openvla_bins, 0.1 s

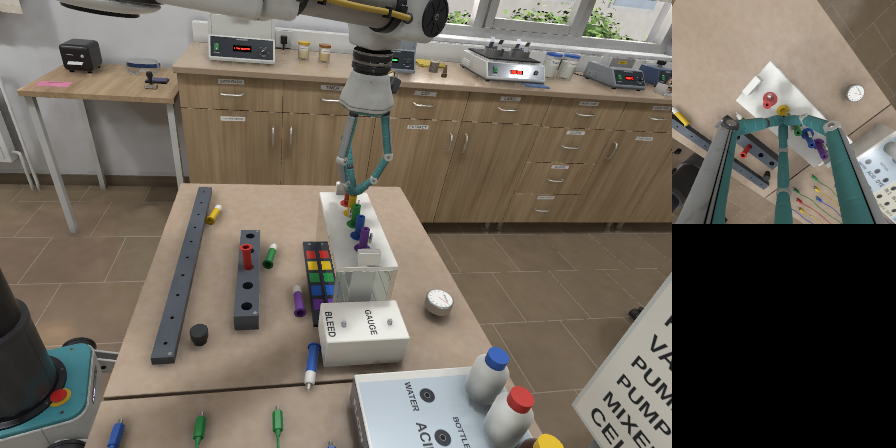R 33 -65 708, -9 83 56, 40 54 -74, 0, tips 0 -6 199, 4 3 200, -6 2 200. Base. Camera 526, 10 -83 -55

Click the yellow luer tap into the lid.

128 129 129 128 128 128 0 128 128 128 128 128 128 128 128 128 128 128 128
